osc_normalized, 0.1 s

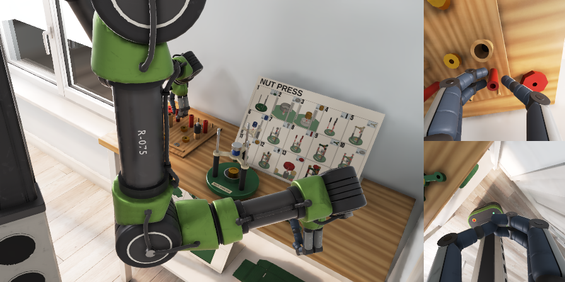R 422 -254 120, 0 0 -100, -28 -96 0, 0, tips 0 -4 128, 12 4 130, -12 5 130. L 515 526 46, 0 0 -100, -9 100 0, 24, tips 0 21 145, 12 -20 147, -12 -20 147. Base. Camera -88 -629 770, 47 70 -55, 85 -52 7

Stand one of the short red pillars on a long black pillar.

[0.000, 0.000, 0.000, 0.000, 0.000, 0.000, 1.00, 0.000, 0.000, 0.000, 0.000, 0.000, 0.000, 0.000, 0.000, 0.000, 0.000, 0.000, 0.000, 0.000, 0.000, 0.000, 0.77, 0.000, 0.000, 0.000, 0.000, 0.000, 0.000, 0.000, 0.000, 0.000, 0.000, 0.000, 0.000]
